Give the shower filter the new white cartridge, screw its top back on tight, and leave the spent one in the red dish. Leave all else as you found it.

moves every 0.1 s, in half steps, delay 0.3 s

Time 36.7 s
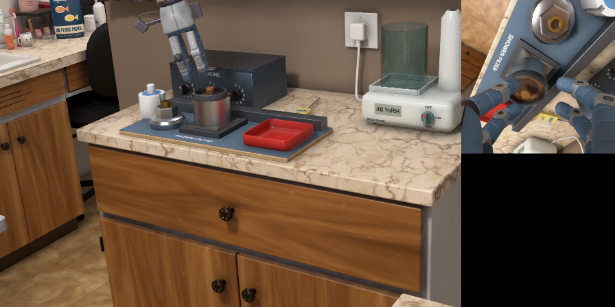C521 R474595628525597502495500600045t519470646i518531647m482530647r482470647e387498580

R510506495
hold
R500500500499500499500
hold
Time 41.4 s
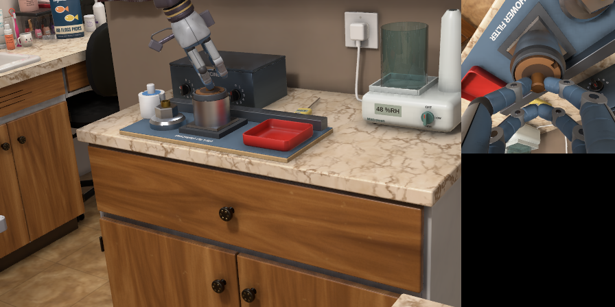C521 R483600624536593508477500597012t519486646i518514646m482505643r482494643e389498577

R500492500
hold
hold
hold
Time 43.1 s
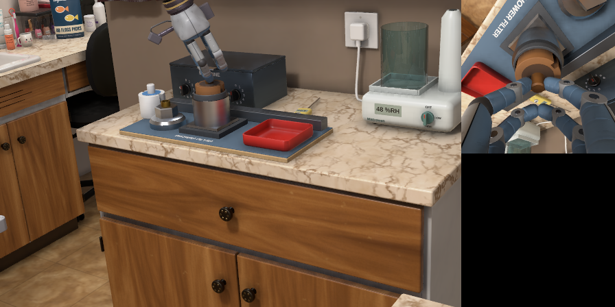C521 R483596624536593509477500597012t519486646i518514646m482505643r482494643e387497576

R500494500
R500494500
R497492500
R499492499
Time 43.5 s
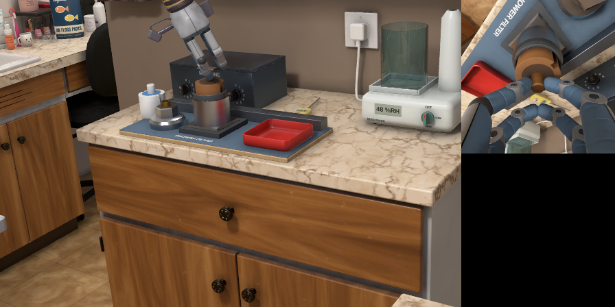C521 R483595624536593509477500597012t519486646i518514646m482505643r482494643e387497576

R500494500
R500494500
hold
R500494500
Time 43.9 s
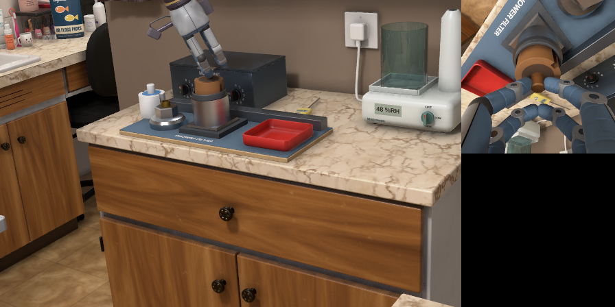C521 R483594624536593509477500597012t519486646i518514646m482505643r482494643e387496576

hold
hold
hold
R500496500
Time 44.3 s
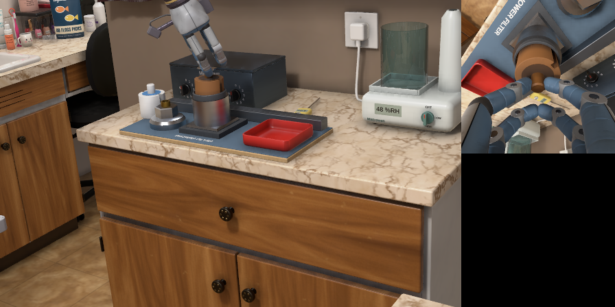C521 R483593624536593508477500597012t519486646i518514646m482505643r482494643e386496576

R500494500
R501492501
R501490501
R500492500
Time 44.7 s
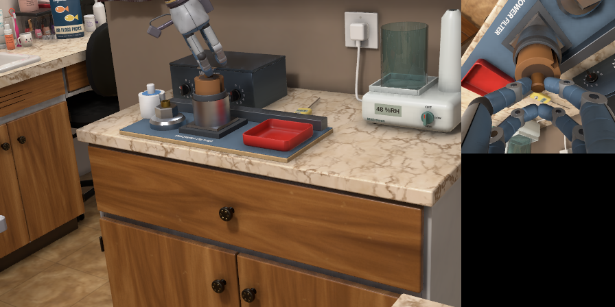C521 R483593624536593508477500597012t519486646i518514646m482505643r482494643e386496576

R500492500
R500492500
R500490500
R497492500
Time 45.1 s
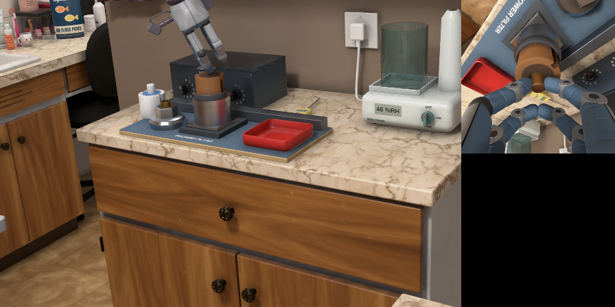C521 R483591625536593509477500597012t519486646i518514646m482505643r482494643e386496576

R497492500
R500492500
R500490500
R500492500
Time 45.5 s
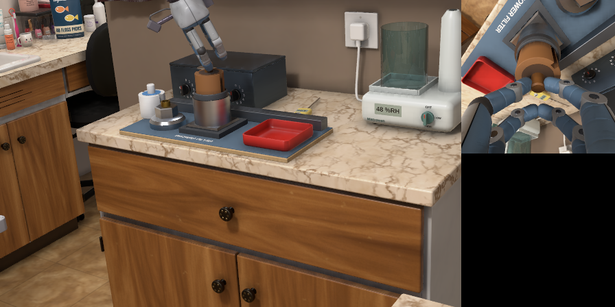C521 R483590625536593509477500597012t519486646i518514646m482505643r482494643e386496575

R500490500
R500492500
R499490499
R500490500
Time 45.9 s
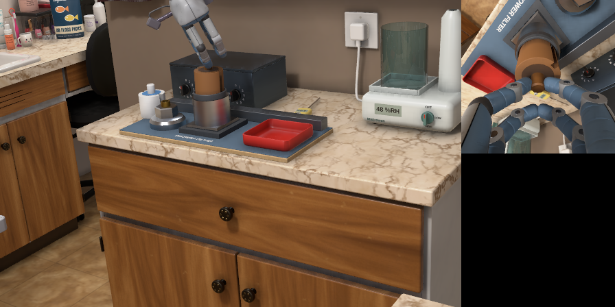C521 R483589625536593509477500597012t519486646i518514646m482505643r482494643e385495575

R500486500
R500486500
R500484500
R500490500
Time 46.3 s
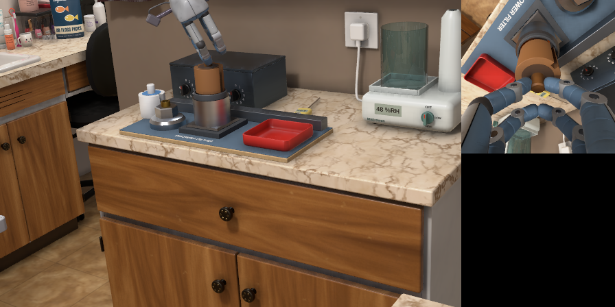C521 R483587625536593509477500597012t519486646i518514646m482505643r482494643e385495575

hold
hold
R512496489
R527492476
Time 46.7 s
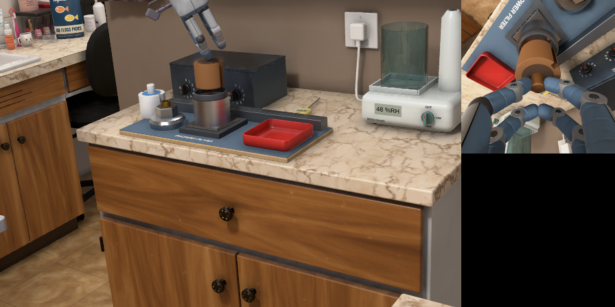C521 R483584625536593509477500597012t519486646i518514646m482505643r482494643e384495574

R551494455
R572500438
R584512427
R585526426
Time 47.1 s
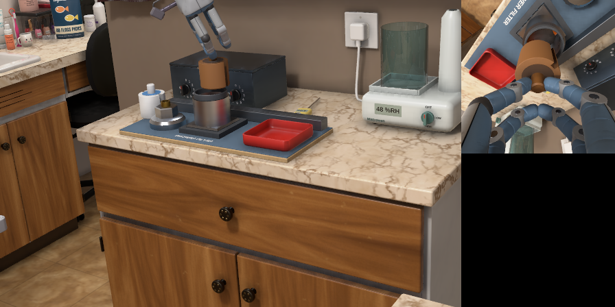C521 R487583621536593509477500597012t519486646i518514646m482505643r482494643e385495574

R585548426
R580564432
R560560449
R535546467
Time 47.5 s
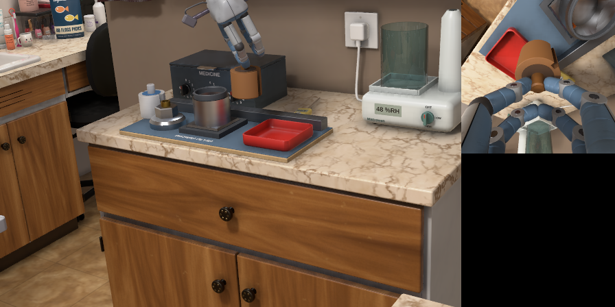C521 R505587606536593509477500597012t519486646i518514646m482505643r482494643e396500571

R518522483
hold
hold
R499500501
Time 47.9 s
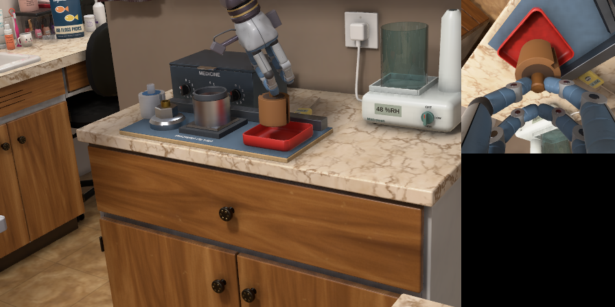C521 R516599597536593509477500597012t519486646i518514646m482505643r482494643e408507568

hold
hold
R500506500
R500514500
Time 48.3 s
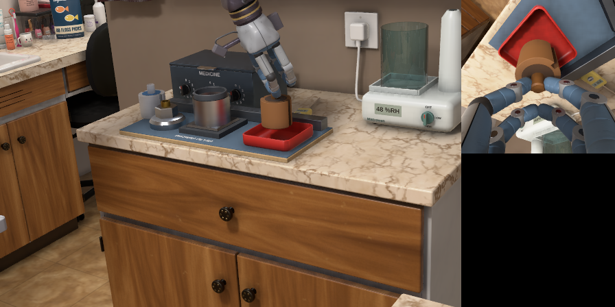C521 R516599596536593509477500597012t519486646i518514646m482505643r482494643e409508568

R500524500
R499528499
R499526499
R500520500
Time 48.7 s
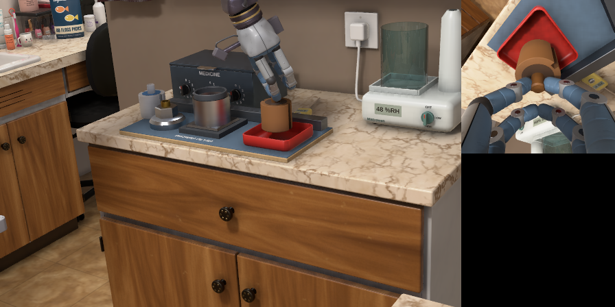C521 R516601596536593509477500597012t519486646i518514646m482505643r482494643e409508568

R500514500
hold
R500502500i501480491
hold
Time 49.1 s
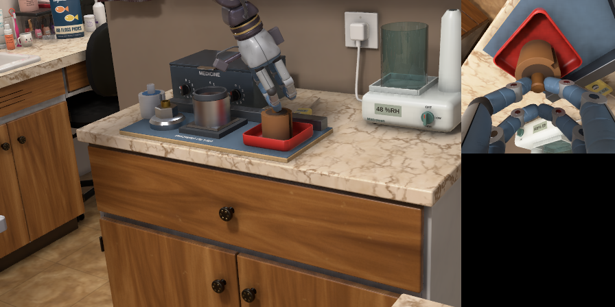C521 R516606596536593509477500597012t519486646i518514646m482505643r482494643e411510569

hold
Rt500510496i501485494m500492497r500508497
Rt500503499i500495498m500497499r500503499
Rt500499500i500501500m500501500r500499500
hold
Rt500499500
Rt500499500i500501500m500501500r500499500
Rt500497500i500503500m500503500r500497500
Rt500493500i500507500m500510501r500491501
Rt500494500i500506500m500511502r500489502
Rt500497500i500503500m500511502r500490502
Rm500507502r500493502
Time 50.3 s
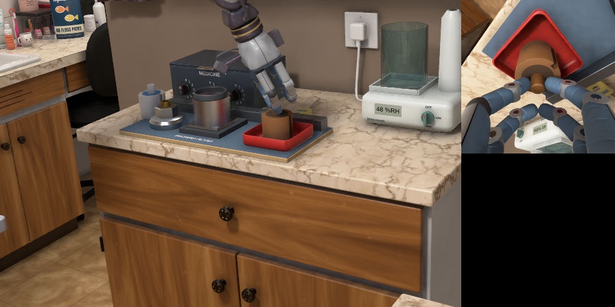C521 R516607596536593509477500597017t519483647i518517646m482508644r482492643e411510569

hold
R500496500m500502501
R500482500
R499466501m500501500
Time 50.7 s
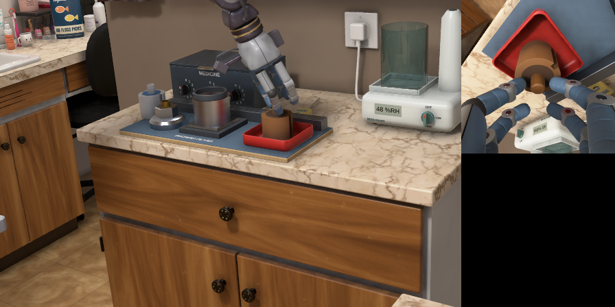C521 R516607596536593509477500597028t519478647i518522646m482519646r482481645e411510569

R490452508m500501500
R481448518
R466460529500502500500
R454482539
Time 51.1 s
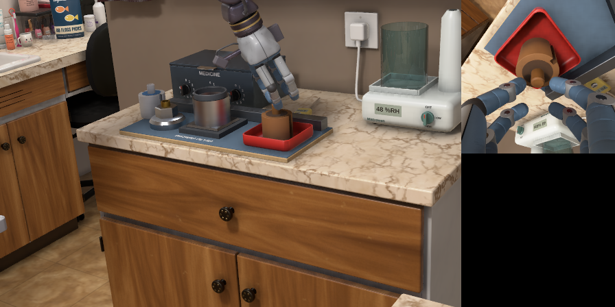C521 R516603596536593509477500597028t519478647i518522646m482521646r482479646e410509569

R438494554500502500500
R426500565500504500500
R415500574
R409500577501504501500
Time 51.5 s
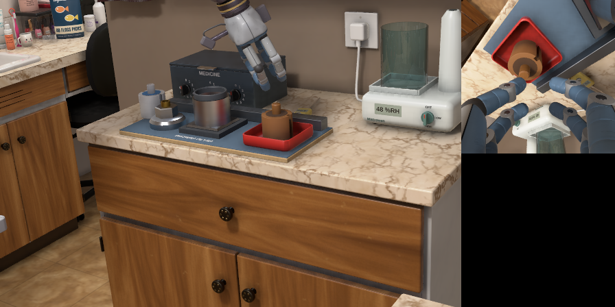C521 R510595602536593508478500597028t519478647i518522646m482522646r482479646e403504570

R408498579501504501500
R409500577
R408500579499504501500
R408500579
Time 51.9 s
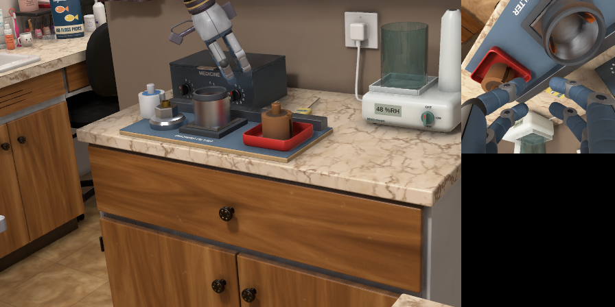C521 R492595617537593508480500598028t519478647i518522646m482522646r482479646e392499575

R408500579501504501500
R409500577501504501500
R416500573
R426502565501502501500
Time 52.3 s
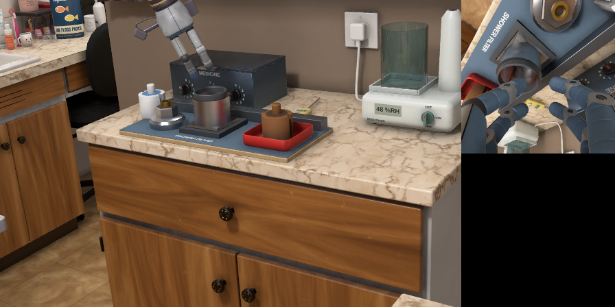C521 R472595634537593506483501599028t519478647i518522646m482522646r482479646e382495579

R436504553501504501500
R451510542
R467520527
R480528517
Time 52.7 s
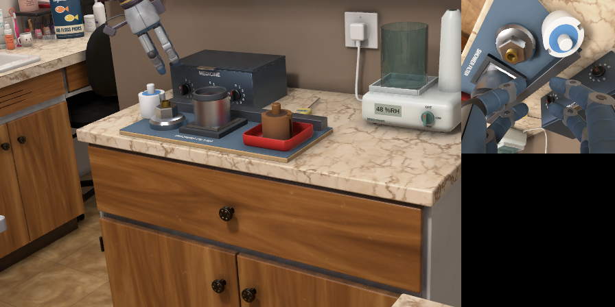C521 R454595649537593505486500599028t519478647i518522646m482522646r482479646e374494584

R490520508
hold
hold
R500500500
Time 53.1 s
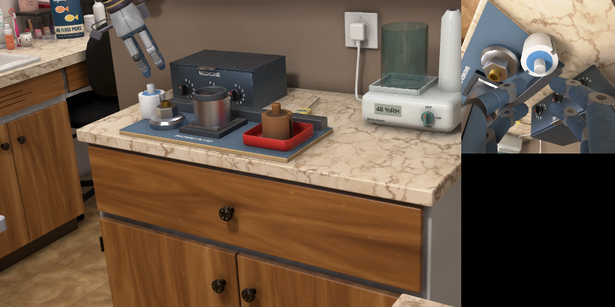C521 R446599655537593505487500599028t519478647i518522646m482522646r482479646e373495588

hold
R503504500
R507510501
R507518501
R504522501
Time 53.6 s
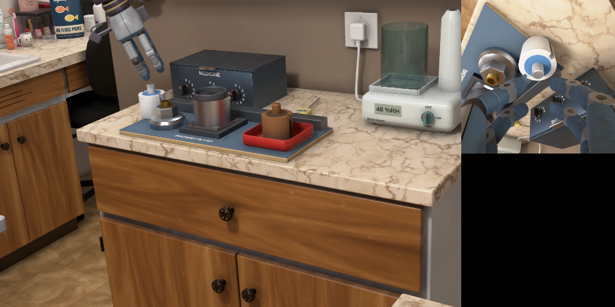C521 R446600656537593505487500599028t519478647i518522646m482522646r482479646e373495588

R501524501
R501526501
R500520500
R500512500
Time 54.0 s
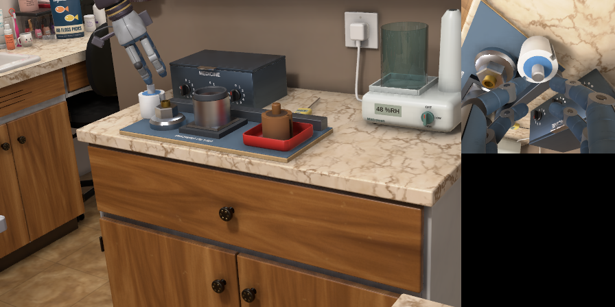C521 R447603656537593505487500599028t519478647i518522646m482522646r482479646e374496590

R500506500
hold
hold
hold
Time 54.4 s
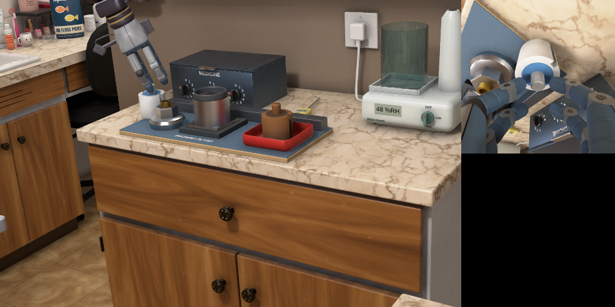C521 R447607656537593505487500599028t519478647i518522646m482522646r482479646e376497591

Rt500503500i500497500m500497500r500502500
Rt500505500i500496500m500495500r500504500
Rt500505500i500496500
Rt500505500i500496500m500495500r500504500
Rt500505500i500496500m500495500r500504500
Rt500505500i500496500
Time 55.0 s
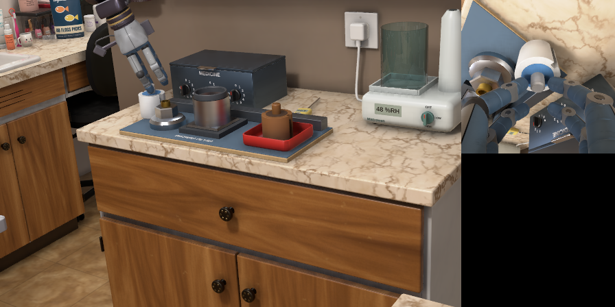C521 R447608656537593505487500599021t519482647i518519646m482519646r482481646e376498591

Rt500499500i500496500m500495500r500504500
Ri500501500m500496500r500504500
Rt500499499
Rt500507498i500492497m500493497r500506498
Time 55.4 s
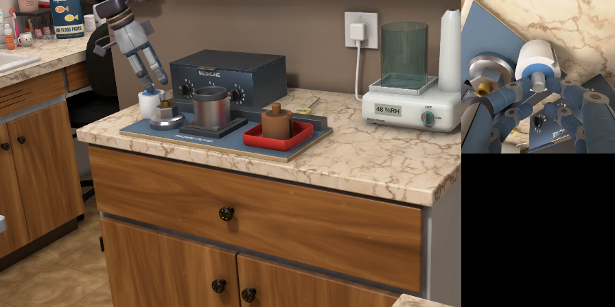C521 R447608656537593505487500599015t519486647i518516647m482514646r482485646e376498591

Rt500519492i500474488m500478488r500521489
Rt500528485i500461477m500466477r500534478
R500488500t500530482i500459473m500467476r500533476
R501470499t500529484i500460475m500470479r500531479
